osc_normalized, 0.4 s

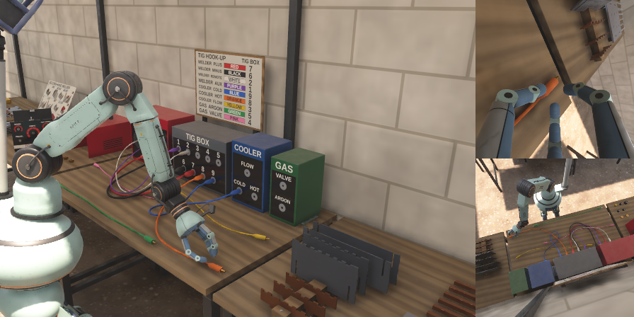R 267 -496 49, 8 -74 -67, -81 -44 38, 32, tips 0 -24 146, 21 12 146, -20 12 146. Base. Camera -529 -1393 782, 68 66 -33, 70 -71 1

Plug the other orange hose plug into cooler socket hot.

[0.019, -0.078, -0.169, 0.000, -0.010, -0.017, 0.55, 0.000, 0.000, 0.000, 0.000, 0.000, 0.000, 0.000, 0.000, 0.000, 0.000, 0.000, 0.000]
